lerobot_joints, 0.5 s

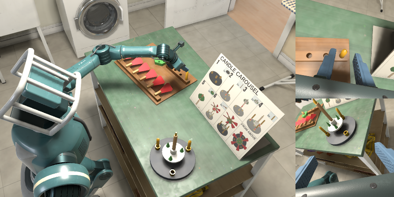R joints -29 53 67 126 -63 84 -11, 318 -363 215, 57 65 -50, 58 -75 -31, 110. L joints 84 42 -75 67 -122 65 38, 705 339 133, 63 11 -77, 17 -98 0, 34. Torso joints 338. Base. Camera 224 -644 1180, 17 61 -77, 96 -27 0
{"right_j1.pos": -29.3, "right_j2.pos": 53.1, "right_j3.pos": 66.9, "right_j4.pos": 126.5, "right_j5.pos": -63.0, "right_j6.pos": 83.7, "right_j7.pos": -11.3, "right_grip.pos": 100, "left_j1.pos": 84.0, "left_j2.pos": 41.6, "left_j3.pos": -75.3, "left_j4.pos": 67.1, "left_j5.pos": -121.8, "left_j6.pos": 65.2, "left_j7.pos": 38.0, "left_grip.pos": 30, "t1.pos": 338.3, "forward.pos": 0.0, "left.pos": 0.0, "turn_left.pos": 0.0}

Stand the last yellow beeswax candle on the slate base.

{"right_j1.pos": -29.3, "right_j2.pos": 53.1, "right_j3.pos": 66.9, "right_j4.pos": 126.5, "right_j5.pos": -63.0, "right_j6.pos": 83.7, "right_j7.pos": -11.3, "right_grip.pos": 100, "left_j1.pos": 80.3, "left_j2.pos": 37.4, "left_j3.pos": -76.0, "left_j4.pos": 58.8, "left_j5.pos": -122.7, "left_j6.pos": 59.3, "left_j7.pos": 35.8, "left_grip.pos": 30, "t1.pos": 338.3, "forward.pos": 0.0, "left.pos": 0.0, "turn_left.pos": 0.0}
